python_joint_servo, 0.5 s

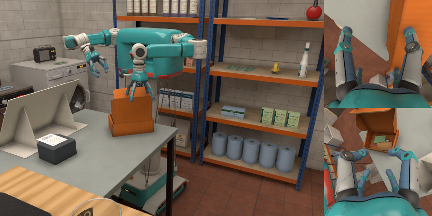R joints 77 41 -61 97 104 -60 140, 453 7 1104, -4 67 -74, 26 -71 -66, 61, tips 0 -37 123, 37 0 123, 0 38 123, -38 0 123. L joints 74 63 -67 93 -89 89 -38, 497 310 1033, 0 0 -100, 13 -99 0, 126, tips 0 73 123, 73 0 123, 0 -73 123, -74 0 123. Torso joints 513. Base. Camera 1484 1112 1424, -78 -53 -34, -57 82 2
right.servo_j([1.336, 0.718, -1.056, 1.693, 1.815, -1.049, 2.437])
right.gripper.move(0.061)
right.move_thumb(0.000, -0.037, 0.123)
right.move_index(0.037, 0.000, 0.123)
right.move_middle(0.000, 0.038, 0.123)
right.move_ring(-0.038, 0.000, 0.123)
left.servo_j([1.283, 1.103, -1.164, 1.621, -1.551, 1.557, -0.661])
left.gripper.move(0.126)
left.move_thumb(0.000, 0.073, 0.123)
left.move_index(0.073, 0.000, 0.123)
left.move_middle(0.000, -0.073, 0.123)
left.move_ring(-0.074, 0.000, 0.123)
torso.move(0.513)
base.move(0.000, 0.000, 0.000)

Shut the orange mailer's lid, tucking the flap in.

right.servo_j([1.333, 0.716, -1.058, 1.692, 1.814, -1.048, 2.435])
right.gripper.move(0.062)
right.move_thumb(0.000, -0.038, 0.123)
right.move_index(0.038, 0.000, 0.123)
right.move_middle(0.000, 0.039, 0.123)
right.move_ring(-0.038, 0.000, 0.124)
left.servo_j([1.285, 1.074, -1.201, 1.788, -1.573, 1.520, -0.466])
left.move_ring(-0.073, 0.000, 0.123)
torso.move(0.515)
